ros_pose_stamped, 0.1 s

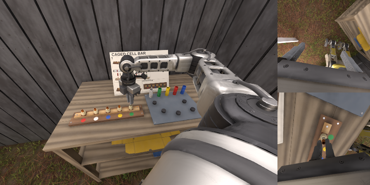R 401 -283 81, 0 0 -100, -100 3 0, 11. L 340 331 318, 0 0 -100, 0 -100 0, 110. Base. Head -44 38. Camera 102 -60 434, 57 -54 -62, -69 -72 0
right_pose: {position: {x: 0.4008, y: -0.2828, z: 0.0806}, orientation: {x: 0.695, y: -0.719, z: 0.001, w: 0.001}}
right_gripper: {position: 0.0113}
left_pose: {position: {x: 0.3399, y: 0.3312, z: 0.3181}, orientation: {x: 1.000, y: 0.000, z: 0.000, w: 0.000}}
left_gripper: {position: 0.1100}
base: {forward: 0.0000, left: 0.0000, turn_left: 0.000}
head: {pan: -0.766, tilt: 0.669}

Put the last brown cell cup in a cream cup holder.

right_pose: {position: {x: 0.4008, y: -0.2828, z: 0.0782}, orientation: {x: 0.696, y: -0.718, z: 0.001, w: 0.000}}
right_gripper: {position: 0.0093}
left_pose: {position: {x: 0.3399, y: 0.3310, z: 0.3185}, orientation: {x: 1.000, y: 0.000, z: 0.000, w: 0.000}}
base: {forward: -0.0001, left: 0.0000, turn_left: 0.000}
head: {pan: -0.764, tilt: 0.669}
